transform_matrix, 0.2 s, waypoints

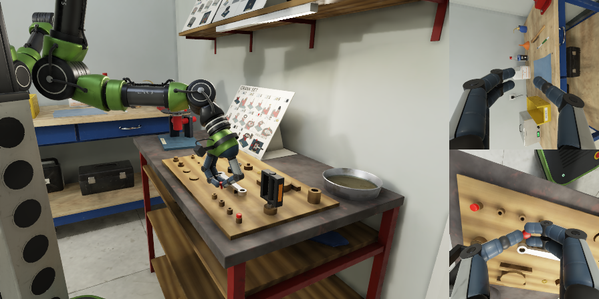R 124 -499 915, 0 0 -100, 40 91 0, 2, tips 0 -10 129, 12 9 131, -12 9 130. L 610 413 1241, 90 33 -30, -29 -10 -95, 30, tips 0 24 145, 12 -23 146, -12 -23 146. Base. Camera -504 -705 1223, 91 29 -30, 31 -95 1
right matrix: -0.915 0.404 -0.001 0.124 0.404 0.915 -0.002 -0.499 0.000 -0.003 -1.000 0.915; gripper: 0.002; thumb: 0.000 -0.010 0.129; index: 0.012 0.009 0.131; middle: -0.012 0.009 0.130
left matrix: 0.341 -0.287 0.895 0.610 -0.940 -0.100 0.326 0.413 -0.004 -0.953 -0.304 1.241; gripper: 0.030; thumb: 0.000 0.024 0.145; index: 0.012 -0.023 0.146; middle: -0.012 -0.023 0.146
base: 0.000 0.000 0.000

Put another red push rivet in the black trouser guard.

right matrix: -0.806 0.592 -0.003 0.151 0.592 0.806 -0.002 -0.477 0.001 -0.004 -1.000 0.926; gripper: 0.000; thumb: 0.000 -0.007 0.127; index: 0.012 0.007 0.129; middle: -0.012 0.007 0.129
left matrix: 0.341 -0.287 0.895 0.610 -0.940 -0.099 0.326 0.413 -0.005 -0.953 -0.304 1.241
